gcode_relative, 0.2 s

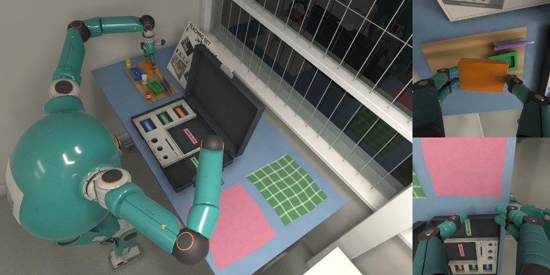R 385 -319 176, 0 0 -100, -100 0 0, 50, tips 0 -34 145, 12 33 147, -12 33 147. L 540 436 132, 1 1 -100, -21 -98 -1, 78, tips 0 50 146, 12 -45 147, -12 -45 147. Base. Camera 42 -706 1129, 38 47 -80, 83 -55 7

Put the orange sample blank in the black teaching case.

T1 G91 G1 X0.0 Y0.0 Z0.0 A0.0 B0.0 C0.0 S50.1
T2 G91 G1 X-12.9 Y-44.9 Z-0.3 A0.4 B-0.2 C2.6 S63.1
